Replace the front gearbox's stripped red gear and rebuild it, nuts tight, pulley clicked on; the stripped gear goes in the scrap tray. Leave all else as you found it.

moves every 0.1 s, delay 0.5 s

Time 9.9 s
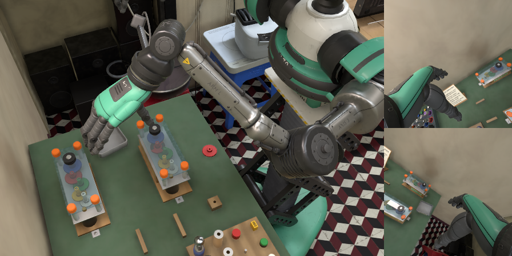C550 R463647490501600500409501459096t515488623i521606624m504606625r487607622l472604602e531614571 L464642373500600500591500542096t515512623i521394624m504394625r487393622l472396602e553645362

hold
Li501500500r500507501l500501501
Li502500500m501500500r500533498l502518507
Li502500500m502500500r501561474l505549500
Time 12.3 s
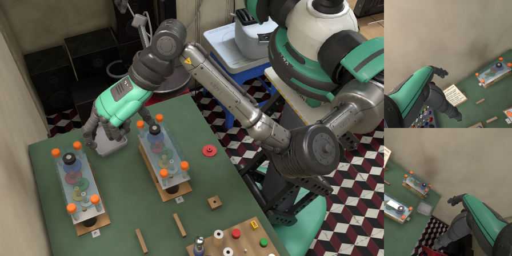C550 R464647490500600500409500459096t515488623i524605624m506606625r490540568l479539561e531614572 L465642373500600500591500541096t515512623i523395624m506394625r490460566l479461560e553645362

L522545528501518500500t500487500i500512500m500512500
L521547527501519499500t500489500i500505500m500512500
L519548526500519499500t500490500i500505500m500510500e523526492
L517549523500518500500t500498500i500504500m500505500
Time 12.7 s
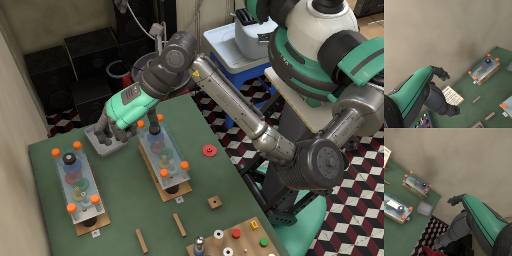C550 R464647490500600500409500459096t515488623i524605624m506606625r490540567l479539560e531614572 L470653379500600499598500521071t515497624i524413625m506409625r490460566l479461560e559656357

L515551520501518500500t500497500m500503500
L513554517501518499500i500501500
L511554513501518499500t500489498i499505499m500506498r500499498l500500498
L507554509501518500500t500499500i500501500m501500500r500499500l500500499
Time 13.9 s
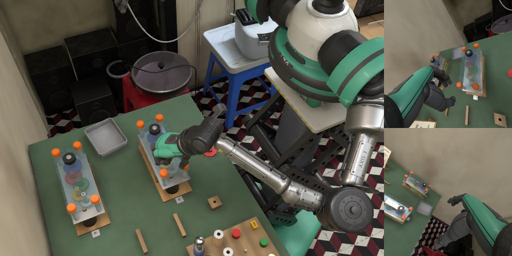C550 R464647490500600500409500459096t515488623i524605624m506606625r490540567l479539560e531614572 L487712401501600500584499445033t515477624i524429625m506429625r490459566l479461559e580684353

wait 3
R500500501
R498502503499501500500
R494507508499502499500
R490513514498504498500
R487521519497505497500
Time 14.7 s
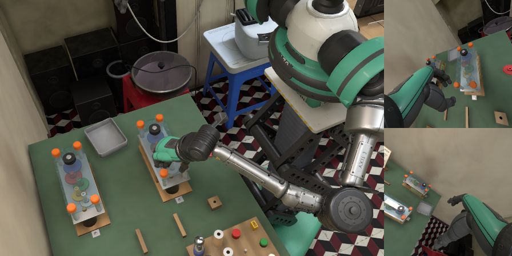C550 R464647490500600500409500459096t515488623i524605624m506606625r490540567l479539560e531614572 L487713401500600500582500442034t515478624i524429625m506429625r490459566l479461560e580684353

R485529521496506495500
R484538521495506494500e490540512
R485546517495506493500e488548511
R488554509496505492500e485552506
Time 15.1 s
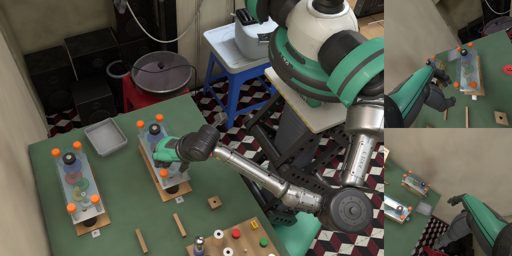C550 R462650493502600498408501461096t515488623i524605624m506606625r490540567l479539560e530618573 L487713401500600500582500442034t515478624i524429625m506429625r490459566l479461560e580684353

R492561499497503492500e483553500
R496564487498500493500e482556495
R500563475500498496500e479558486 L501499499
R503560463503496499500e477555480
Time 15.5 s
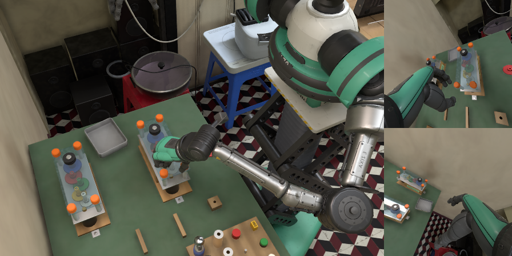C550 R456665501510599491405506469096t515488623i524605624m506606625r490540567l479539560e527634579 L487713401500600500582500442034t515478624i524429625m506429625r490459566l479461560e580684353

R507552452504493503500e475549472
R511543444504491505500e475543467
R515533439503490507500e476536464
R519524439503489508500e478528463
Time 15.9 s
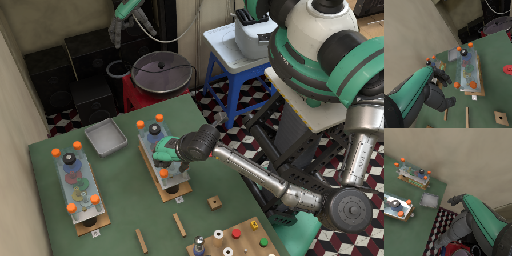C550 R454691497520597488406516470096t515488623i524605624m506606625r490540567l479539560e519657577 L487713401500600500582500442034t515478624i524429625m506429625r490459566l479461560e580684353

R521517443502489509500e481523464
R520510450501490509500e485516467
R519506458501492508500e488512472
R515502468500493507500e491507478
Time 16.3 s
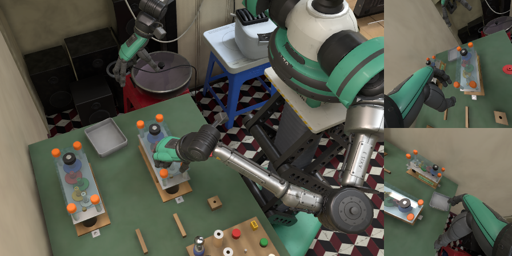C550 R458710475516599495409513460096t515488623i524605624m506606625r490540567l479539560e509675563 L487713401500600500582500442034t515478624i524429625m506429625r490459566l479461560e580684353

R511501479500495504500e494505486
R505500490
R502500497
hold
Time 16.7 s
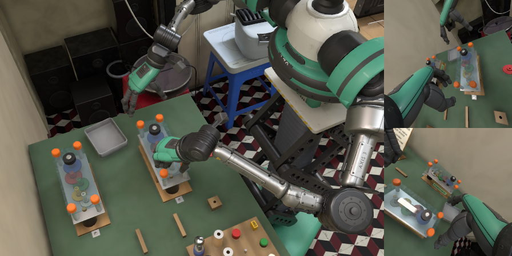C550 R466716453504600500415503447096t515488623i524605624m506606625r490540567l479539560e501683549 L487713401500600500582500442034t515478624i524429625m506429625r490459566l479461560e580684353

R500500501500500501500
hold
Rt500505501i500492501m500495500
R500502500t500510501i500486501m500489500
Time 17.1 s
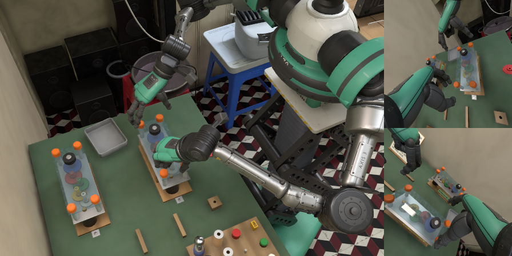C550 R469716447501600500418501443096t515488623i524605624m506606625r490540567l479539560e500684545 L487713401500600500582500442034t515478624i524429625m506429625r490459566l479461560e580685353

R501505501t500511501i500486500m500488500
R501507501t500513500i500489500m500488500
R501508501t500512500i500488500m500488500
R501510500t500512500i500494500m500488500
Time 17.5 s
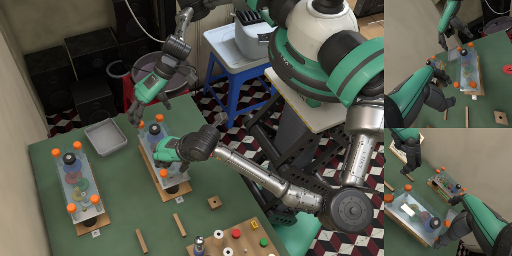C550 R469716448500600500418500443096t515489623i524603625m506605625r490540567l479539560e500684545 L487713401500600500582500442034t515478624i524429625m506429625r490459566l479461560e580685353

R501512500t500506500i500495500m500495500
R501513500t500504500m500495500
R501513500m500498500r500500499
R500512500t500512499i499493500m500493499r500500498l500500498
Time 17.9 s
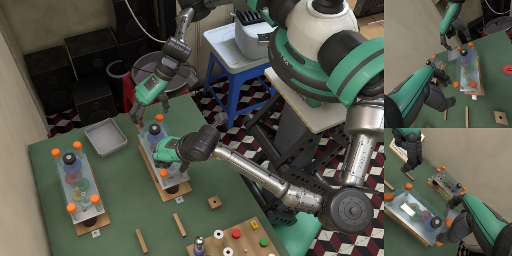C550 R469719448500600500418500443067t515505624i524585625m506589625r490540567l479539560e501685546 L487713401500600500582500442034t515478624i524429625m506429625r490459566l479461560e580685353

R500510501t500501500i500499500m500499500r499500500l501500500
R501509501t500499500i500501500l500500501
R500507500r500500501l500500501
R500506500
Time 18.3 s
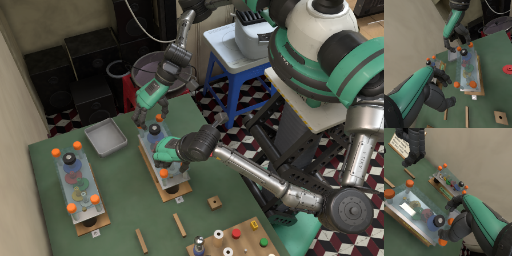C550 R469724448500600500418500443054t515512624i524580625m506581625r490540566l479539560e502687546 L487713401500600500582500442034t515478624i524429625m506429625r490459566l479461560e580685353

R500505500
R500505500
R500504500
R500504500
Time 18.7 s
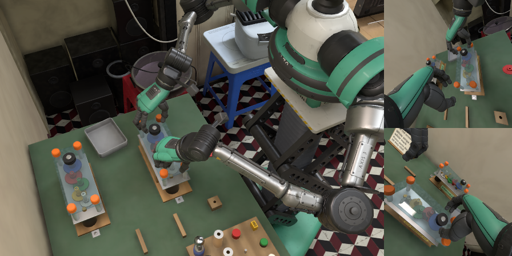C550 R469728448500600500418500443051t515514624i524579625m506580625r490540566l479539560e503688547 L487713401500600500582500442034t515478624i524429625m506429625r490459566l479461560e580685353

R500503500t500506500i500495500m500495500
R500501500499499500500t500511500i500489500m500489500
Rt500512500i500488500m500488500
R500500500500499500500t500511500i500488500m500488500
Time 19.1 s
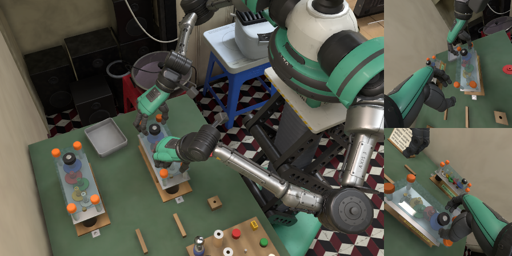C550 R469730448500600500418500443051t515514624i524580625m506580625r490540566l479539560e503689547 L487713401500600500582500442034t515478624i524429625m506429625r490459566l479461560e580685353

R501500500500499500500t500502500i500499500m500495500
R501500500500499500500t501505499i499495499m500497499
Rt502523493i498487496m500490495r500500498l500500498
Rt503533488i498481494m500485493r500500497l501500497
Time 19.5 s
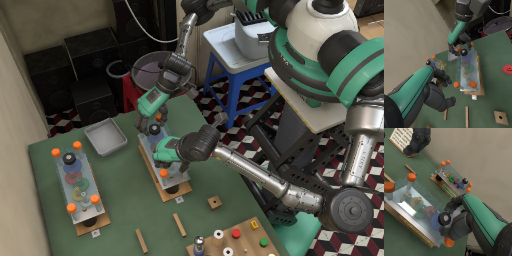C550 R469731448500600500418500443033t515523624i524570626m506570625r490540566l479539560e504689547 L487713401500600500582500442034t515478624i524429625m506429625r490459566l479461560e580685353

Rr500500497
Rt504532488i497481494m499485494r500500497l501501497
Rr500500497
R501499500r500500497l500500498
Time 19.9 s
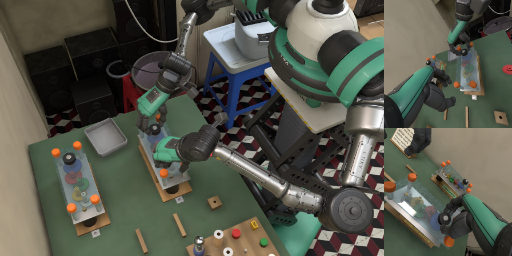C550 R469731448500600500419499442028t515524624i524569626m506566625r490540566l479539559e504689547 L487713401500600500582500442034t515478624i524429625m506429625r490459566l479461560e580685353

Rt504530489r500500497l500500498
Rt504528490i498482495m500486495l500500498
Rt504527491i498483495m500487495r500501497l500501498
Rl500501498
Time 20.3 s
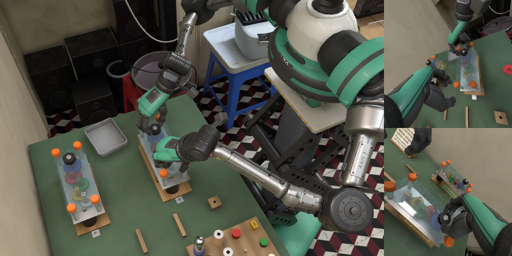C550 R469731448500600500419500442027t514525624i524568626m506566625r490540562l479540556e504689547 L487713401500600500582500442034t515478624i524429625m506429625r490459566l479461560e580685353

Rt504525492i498484495m499488495
R501494500r499501499l500501499
R501488500t503524493i498485496l500501499
R501483500t503526491i497484495r500501499
R501484501t503524492i497485496m500489496r500501499
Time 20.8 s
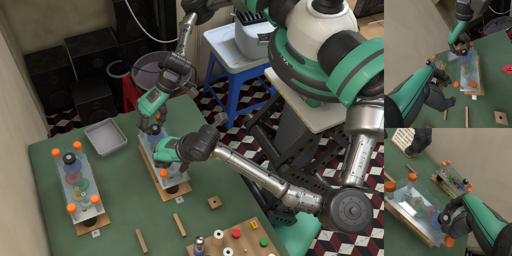C550 R469731448500600500419499442027t515525624i524568626m506566625r490541558l479540553e504689547 L487713401500600500582500442034t515478624i524429625m506429625r490459566l479461560e580685353

R501486507
R502487517t504528491i498483495m500487495r500501499
R505491532t504529490
R508495544e517471543
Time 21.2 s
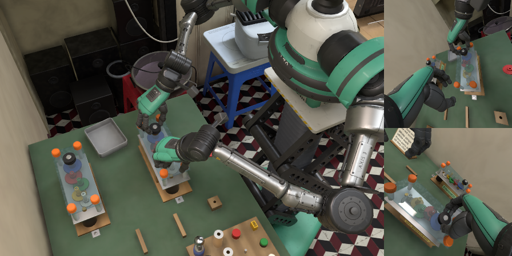C550 R469728448500600500419499442027t515525624i525568626m506566625r490541557l478542551e503688547 L487713401500600500582500442034t515478624i524429625m506429625r490459566l479461560e580685353

R509503550e523463547
R508511549t504532488i497481494m499485494
R507525541
R505537531t503528490i497483495m499487495
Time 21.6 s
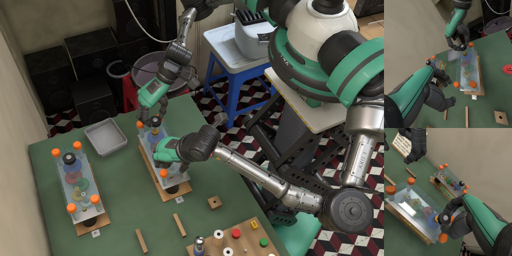C550 R470722452499600499419499442027t515525624i524568626m506566625r490542556l478542551e505683554 L487713400500600501582500442034t515478624i524429625m506429625r490459566l479461560e580685353

R503547521500501499500
R501551514t503528491m500488495
R501552509
R501551506t504531489i497481494m500486495
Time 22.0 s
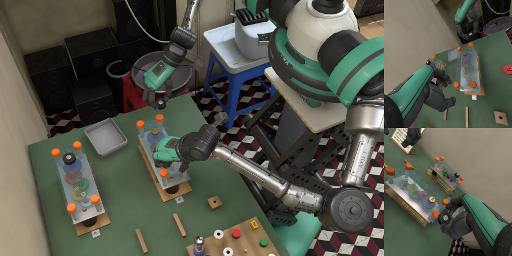C550 R473725473499600499419499442027t515525624i525568626m506566625r490543556l478542551e515668572 L487713401500600500582500442034t515478624i524429625m506429625r490459566l479461560e580684353

R500545503t504534487i497480494m499485494
R500537501t505537485i497478493m499483493
R500526500
R500518500t504530490i498483495m499487495
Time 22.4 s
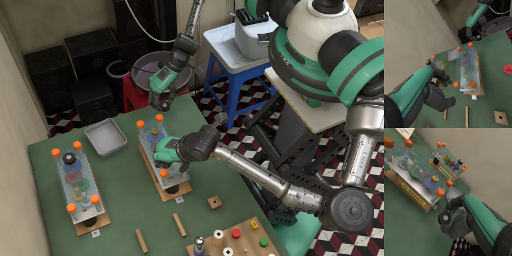C550 R475744481500600499418500442027t515525624i524568626m506566625r490543556l478542551e518670573 L487713401500600500582500442034t515478624i524429625m506429625r490459566l479461560e580684353

R499509500t501512497i499494498m500495498
Rt500499500i500501500m500501500
Ri500502500m500502500
Rt500499500i500502500m500502500
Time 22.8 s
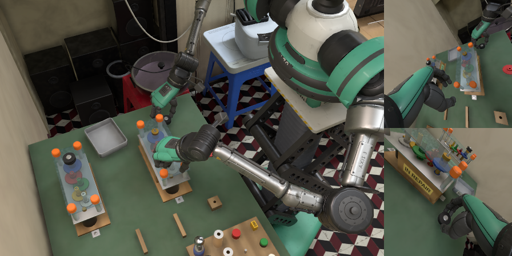C550 R475762482500600500418500442027t515525624i524568626m506565625r490543556l478542551e519679571 L487713401500600500582500442034t515478624i524429625m506429625r490459566l479461560e580684353

Rt500499500i499502500m500502500
Rt500496500i499505500m500505500r500500501l500500501
Rt500491500i500509500m500510500r500500503l500498504
Rm500510500r500497505l500499503
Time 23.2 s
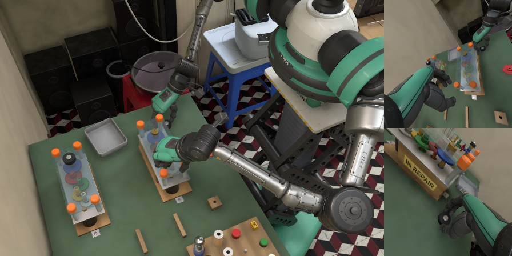C550 R475766482500600500418500442030t515523624i524569626m506567625r490543556l478542551e519680570 L487713401500600500582500442034t515478624i524429625m506429625r490459566l479461560e580684353

Rr500498506l501498505
Rr500499503l500500503
R500498500500501500500r500500502l500500503 L499500500499503500500t500499500
R500493500500507500500r500500502l500500502 L499501501499510500500t500494499i500502500m500503499r500500499l500500499
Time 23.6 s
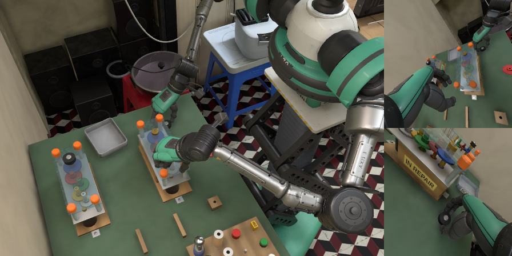C550 R475766482500600500418500442041t515518624i524575626m506573625r490543557l478541552e519680570 L487713401500600500582500442034t515478624i524429625m506429625r490459566l479461560e580684353

R500487501500512500500 L498501502500516500500t500499500i500499500m500501500r500501500l500501500
R500480500500514500500r500500502 L497502502500520501500t500493499i500503499m500503499r500500499l500500499
R500474500500514500500t500504500i500495500m500496500r500500502l501499501 L496503502500520500500t500501500i500500501m500499500r500500501l500500501
R500469499500515500500t500510500i500494500m500495500 L496504503500520500500t500495500i500503500m500502500r500500499l500500499
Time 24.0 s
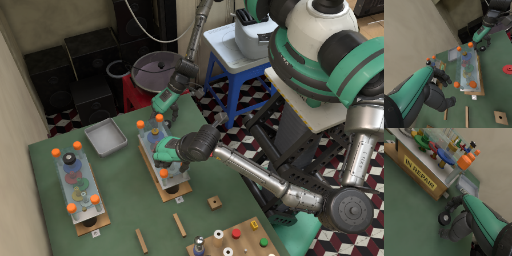C550 R475766482500600500418500443051t515513624i524580626m506580625r490540562l478540557e519680570 L487713401500600500581500441034t515477624i524429625m506429625r490459566l479461560e580684353

R499466498500515500500t500510500i500494499m500495500e494495498 L495504503500520500500t500504501i500500501m500499501r500500501l500500501
R498464496500515500500t500504500i500494499m500495500 L494506504500520500500
R497464494501514500500t500503500m500495500 L493506504501520500500i500499500
R495465491501514499500t500504499i499497500m500497499 L492507505501520500500
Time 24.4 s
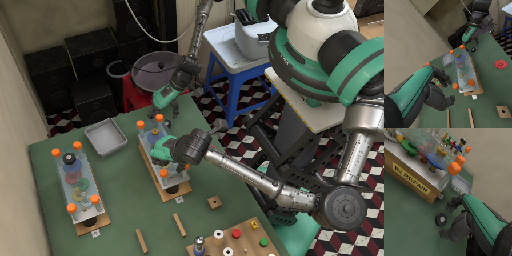C550 R475758482500600499409499459050t515514624i524579626m506579625r490540565l478539559e519680570 L486714401500600499563499423027t515472623i524431625m506431625r490460566l479461559e576684355

R493466489500514500500t500499500i500501500m500499500 L492508505500520500500
R491468485500514500500t500503499i500499500m500498499 L491508506499520500500
R488472481500515500500t501513497i499494499m500493498r500500498l500501498 L492508505500520500500
R485478476500515500500t500499500i500501500m500501500r500500501l500500501 L493509504500520500500
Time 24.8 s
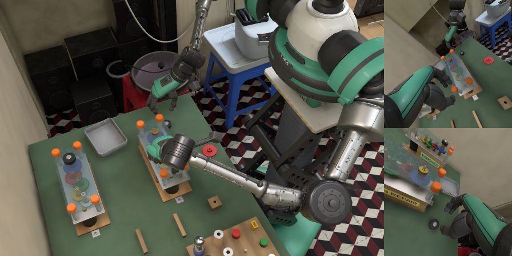C550 R474743481499600500402499479034t515522624i524571625m506572625r490540566l479539559e517679569 L483717403500600500539500408030t515476624i524431626m506430625r490460567l478461560e568684359

R482484473500515500500t500496501i500501500m500502501l500500501 L494509503500520500500
R481489471500514500500e481516453 L495508503500520500500
R482493470500514500500t500498501e483511453 L496508503500520500500
R483496472500515500500e486508454 L497507502500520501500
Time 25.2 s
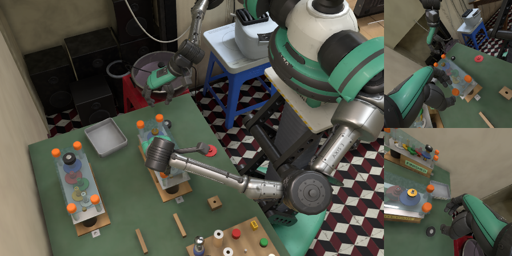C550 R470730475499600500400499500026t515528623i524569625m506568624r490540565l479539559e511686559 L480720405500600500511500401031t515476624i524430625m506430625r490460567l478461560e559683366

R485498475500515500500 L499506501500519501500
R488501481500514501500 L500506500500519500500
R492505487500514501500 L500505500500520500500
R496508494500515500500 L500503501499520500500r500500499
